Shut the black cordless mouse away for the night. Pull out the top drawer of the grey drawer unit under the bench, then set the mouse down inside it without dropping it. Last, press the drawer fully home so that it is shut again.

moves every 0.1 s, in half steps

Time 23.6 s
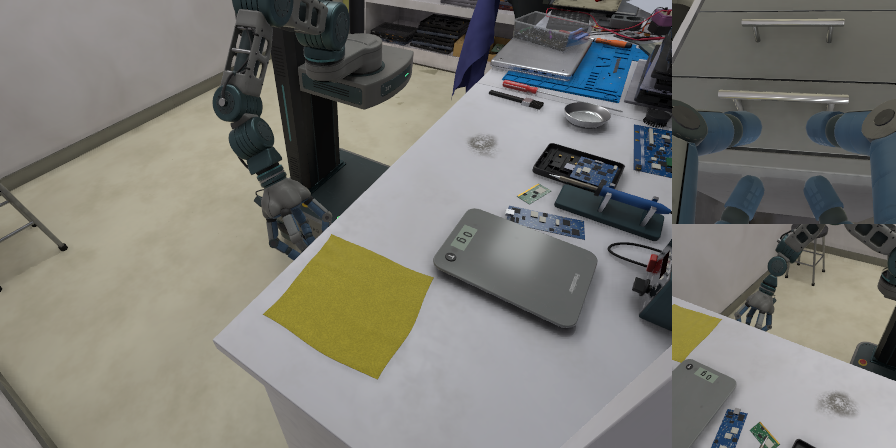C545 R481661391542578453591464521050t500466658i534500657m500534657r466500657e463557465

hold
hold
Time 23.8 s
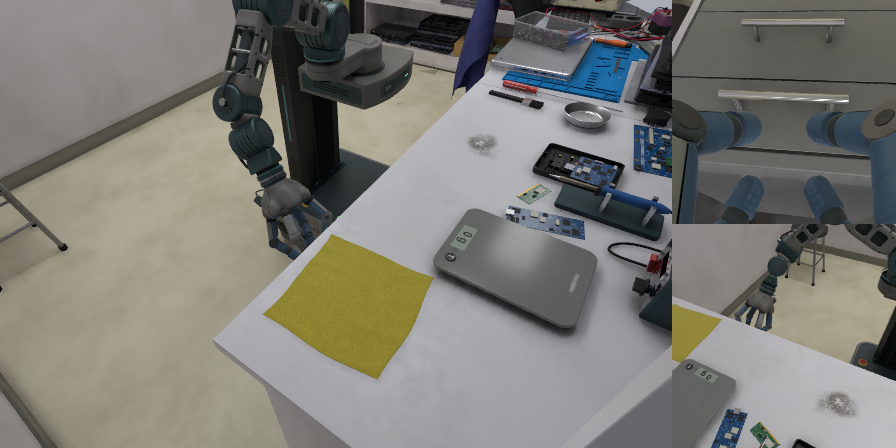C545 R481661391542578453591464521050t500466658i534500657m500534657r466500657e463557465

hold
hold
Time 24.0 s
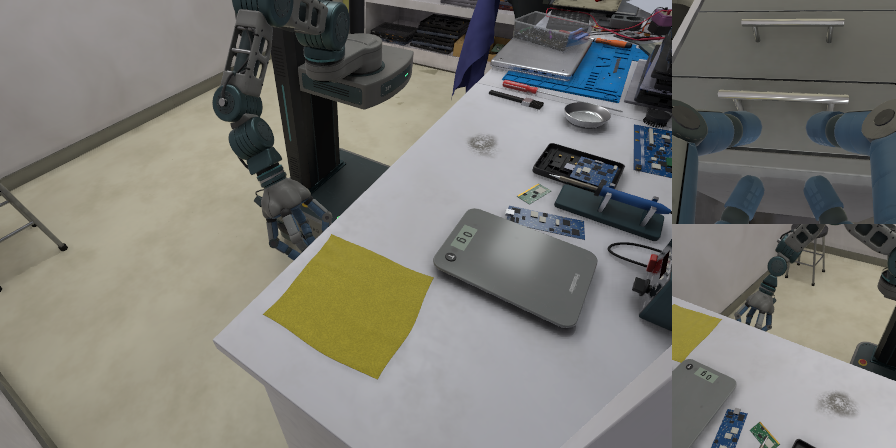C545 R481661391542578453591464521050t500466658i534500657m500534657r466500657e463557465

hold
hold
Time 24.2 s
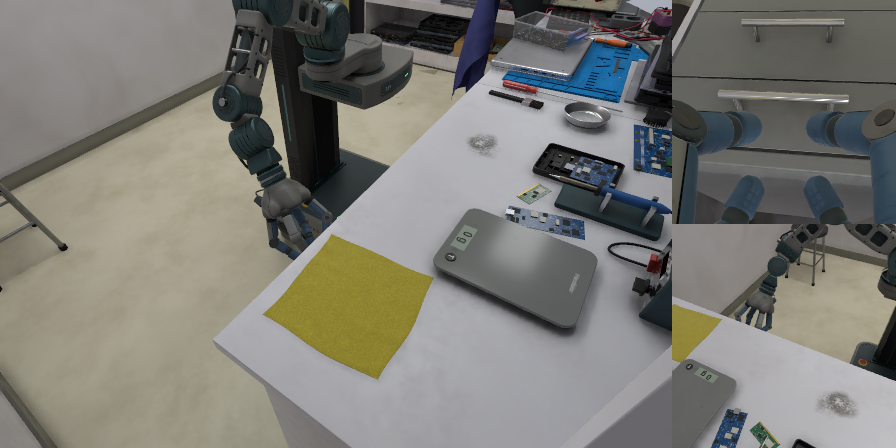C545 R481661391542578453591464521050t500466658i534500657m500534657r466500657e463557465

done
